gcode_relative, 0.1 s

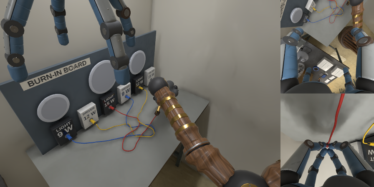R 738 -206 75, 26 -69 -67, 83 -19 52, 9, tips 0 -17 177, 15 4 177, 0 12 175, -11 -1 175. L 619 280 501, 0 0 -100, 0 -100 0, 195, tips 0 110 179, 110 0 179, 0 -110 179, -110 0 179. Camera 347 397 616, 57 -55 -60, -68 -73 2

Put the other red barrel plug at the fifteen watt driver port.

T1 G91 G1 X7.0 Y-4.7 Z3.7 A0.0 B0.2 C4.1 S0.0
T1 M100 (thumb) 0.0 1.4 -0.4
T1 M100 (index) -2.5 0.2 -1.3
T1 M100 (middle) 0.2 -2.4 -1.2
T1 M100 (ring) 2.5 0.1 -1.0
